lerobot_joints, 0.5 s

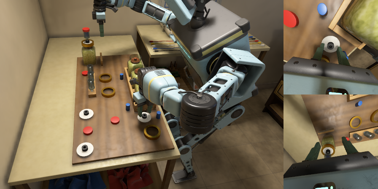R joints 135 52 -84 87 98 -107 38, 546 -343 235, 1 0 -100, 1 100 0, 70. L joints 132 45 -108 128 -90 78 12, 395 174 54, 0 0 -100, -94 -34 0, 41. Torso joints 356. Base. Camera 595 833 735, -20 -74 -64, -97 22 5
{"right_j1.pos": 134.7, "right_j2.pos": 51.9, "right_j3.pos": -83.7, "right_j4.pos": 87.2, "right_j5.pos": 98.1, "right_j6.pos": -107.2, "right_j7.pos": 37.6, "right_grip.pos": 64, "left_j1.pos": 132.0, "left_j2.pos": 44.8, "left_j3.pos": -107.8, "left_j4.pos": 128.4, "left_j5.pos": -89.6, "left_j6.pos": 77.7, "left_j7.pos": 12.1, "left_grip.pos": 38, "t1.pos": 356.0, "forward.pos": 0.0, "left.pos": 0.0, "turn_left.pos": 0.0}

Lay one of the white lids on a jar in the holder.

{"right_j1.pos": 134.7, "right_j2.pos": 51.9, "right_j3.pos": -83.7, "right_j4.pos": 87.3, "right_j5.pos": 98.1, "right_j6.pos": -107.2, "right_j7.pos": 37.6, "right_grip.pos": 64, "left_j1.pos": 129.8, "left_j2.pos": 44.5, "left_j3.pos": -108.9, "left_j4.pos": 128.1, "left_j5.pos": -92.5, "left_j6.pos": 76.5, "left_j7.pos": 12.6, "left_grip.pos": 38, "t1.pos": 356.0, "forward.pos": 0.0, "left.pos": 0.1, "turn_left.pos": 0.0}
